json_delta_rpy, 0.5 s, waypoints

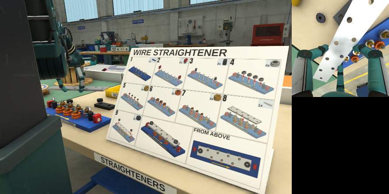R 501 136 100, 0 0 -100, -99 17 0, 71, tips 0 -44 154, 38 22 153, -38 22 153. Base. Camera -318 -270 295, 95 12 -28, 11 -99 -5

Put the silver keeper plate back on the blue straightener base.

{"arm": {"position": {"x": -101.5, "y": -10.0, "z": -2.4}, "rotation": {"roll": 0.0, "pitch": 0.3, "yaw": -19.8}, "grip": 0.38, "thumb": {"thumb_x": 0.0, "thumb_y": 37.8, "thumb_z": -13.8}, "index": {"index_x": -22.0, "index_y": -12.4, "index_z": -5.9}, "middle": {"middle_x": 21.7, "middle_y": -12.8, "middle_z": -6.0}}, "base": {"forward": 0.5, "left": 0.0, "turn_left": 0.0}}
